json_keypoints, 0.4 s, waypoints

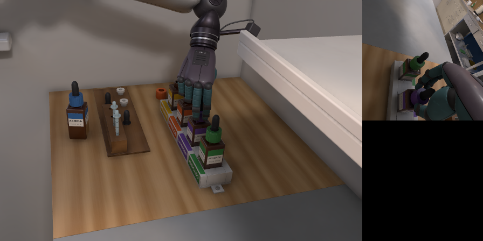R 540 -362 115, 0 -1 -100, -91 -42 1, 24, tips 11 26 124, 26 63 125, 7 67 125, -10 43 56, -22 42 51. Base. Camera -84 -709 534, 71 46 -53, 57 -82 7
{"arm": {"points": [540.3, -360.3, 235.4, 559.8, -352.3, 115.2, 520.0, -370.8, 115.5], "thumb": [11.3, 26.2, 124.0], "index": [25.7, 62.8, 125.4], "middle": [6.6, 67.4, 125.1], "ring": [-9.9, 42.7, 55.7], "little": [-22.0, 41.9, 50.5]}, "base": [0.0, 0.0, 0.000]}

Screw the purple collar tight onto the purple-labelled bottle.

{"arm": {"points": [538.9, -358.5, 245.7, 567.2, -345.7, 125.6, 510.0, -371.9, 125.8], "thumb": [13.8, 17.3, 124.1], "index": [26.0, 76.4, 124.7], "middle": [6.5, 74.7, 125.0], "ring": [-9.9, 40.7, 61.7], "little": [-21.0, 38.9, 53.6]}, "base": [0.0, 0.1, 0.000]}
